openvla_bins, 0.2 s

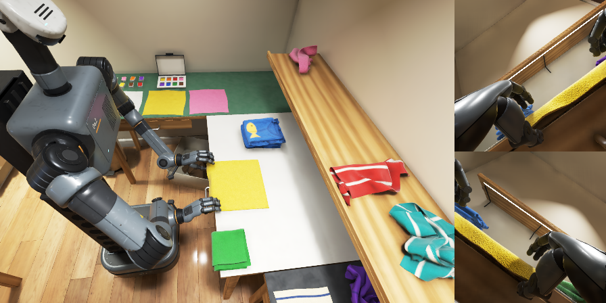R -63 248 983, 81 18 55, 53 -62 -57, 56, tips 16 10 123, 27 83 125, 6 83 124, -16 83 121. L -97 69 1128, 83 34 44, -55 54 63, 56, tips 17 -11 123, 27 -83 125, 6 -83 125, -16 -83 121. Base. Camera 1721, 5 -64 -77

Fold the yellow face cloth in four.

129 128 127 128 128 128 123 128 133 128 128 124 128 128 124 128 128 124 128 128 127 128 128 128 128 124 128 124 128 128 132 128 128 132 128 128 132 128 128 128 128
